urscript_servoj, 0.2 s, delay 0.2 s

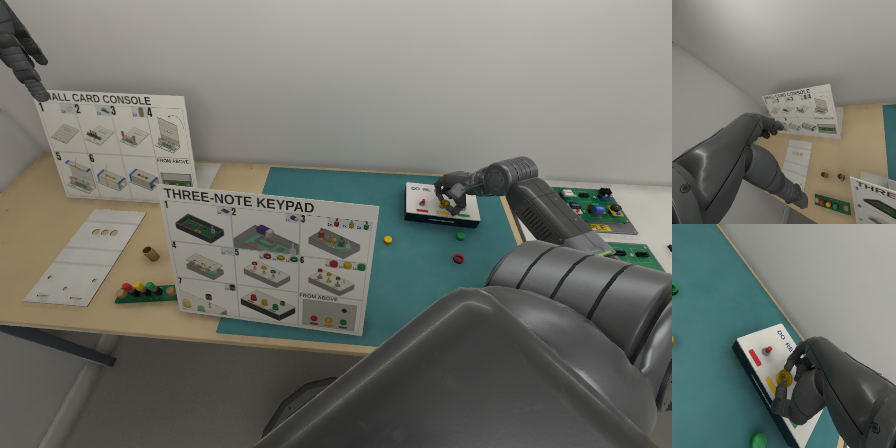R joints -32 46 38 101 55 -57 -1, 300 -583 60, 0 0 -100, 96 -27 0, 11, tips 17 28 107, 18 64 108, 7 44 65, -10 42 57, -22 41 52. L joints 88 1 -33 65 27 -108 31, 602 58 467, 0 0 -100, -100 0 0, 96, tips 15 12 123, 21 -106 124, 4 -106 125, -13 -107 122, -28 -104 102. Torso joints 361. Base. Head -35 52. Camera 55 -47 643, 50 -35 -80, -57 -82 0
servoj([-0.5546, 0.8054, 0.6623, 1.7672, 0.9525, -0.9978, -0.0115]) # right
rq_move(226) # right
set_thumb([0.017, 0.028, 0.107]) # right
set_index([0.018, 0.064, 0.108]) # right
set_middle([0.007, 0.044, 0.065]) # right
set_ring([-0.010, 0.042, 0.057]) # right
set_little([-0.022, 0.041, 0.052]) # right
servoj([1.5376, 0.0178, -0.5744, 1.1385, 0.4684, -1.8932, 0.5366]) # left
rq_move(0) # left
set_thumb([0.015, 0.012, 0.123]) # left
set_index([0.021, -0.106, 0.124]) # left
set_middle([0.004, -0.106, 0.125]) # left
set_ring([-0.013, -0.107, 0.122]) # left
set_little([-0.028, -0.104, 0.102]) # left
set_torso([0.361])
set_base([0.000, 0.000, 0.0000])
set_head([-0.6124, 0.9124])

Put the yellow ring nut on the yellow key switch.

servoj([-0.5186, 0.8428, 0.6345, 1.6827, 1.0150, -0.9659, -0.0957]) # right
rq_move(255) # right
set_thumb([0.017, 0.030, 0.105]) # right
set_index([0.019, 0.059, 0.106]) # right
set_ring([-0.010, 0.041, 0.058]) # right
set_little([-0.021, 0.040, 0.053]) # right
set_base([0.000, 0.000, 0.0001])
